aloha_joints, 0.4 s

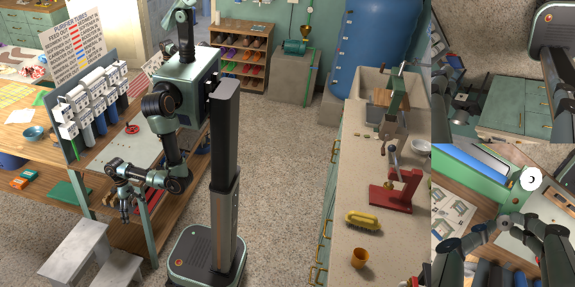R joints 33 48 52 39 -94 -154, 484 -640 234, 0 0 -100, -60 80 0, 17, tips 0 -17 145, 12 17 146, -12 16 146. L joints -20 8 109 -1 -111 90, 223 312 77, -36 17 -92, -5 -99 -16, 126, tips 0 75 145, 12 -74 147, -12 -74 147. Torso joints 934. Base. Camera -485 1157 1293, 27 -74 -62, -94 -34 -1
[-0.342, 0.145, 1.907, -0.024, -1.939, 1.567, 1.00, 0.000, 0.075, 0.145, 0.012, -0.074, 0.147, -0.012, -0.074, 0.147, 0.569, 0.839, 0.902, 0.679, -1.645, -2.689, 0.13, 0.000, -0.017, 0.145, 0.012, 0.017, 0.146, -0.012, 0.016, 0.146, 0.934, 0.000, 0.000, 0.000]

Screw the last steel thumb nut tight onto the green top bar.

[-0.339, 0.143, 1.904, -0.026, -1.941, 1.565, 1.00, 0.000, 0.075, 0.145, 0.012, -0.074, 0.147, -0.012, -0.074, 0.147, 0.573, 0.834, 0.884, 0.673, -1.631, -2.237, 0.13, 0.000, -0.018, 0.146, 0.012, 0.016, 0.146, -0.012, 0.017, 0.146, 0.934, 0.000, 0.000, 0.000]
